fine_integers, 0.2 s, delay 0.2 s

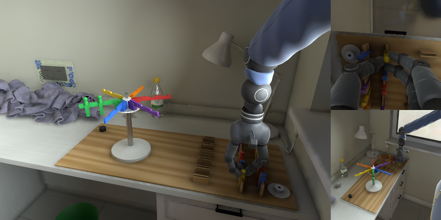R 579 -697 80, 0 0 -100, 1 100 0, 3, tips 0 -14 176, 15 15 178, -15 8 175. Base. Camera -56 -615 558, 88 24 -41, 25 -97 -1
57873,-69681,7976,-92,-31393,58,291,0,-1367,17571,1517,1511,17795,-1517,837,17529,0,0,0

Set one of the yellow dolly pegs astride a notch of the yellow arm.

57894,-69678,9187,-83,-31396,66,0,0,-559,17216,1517,506,17496,-1517,787,17524,0,-3,0
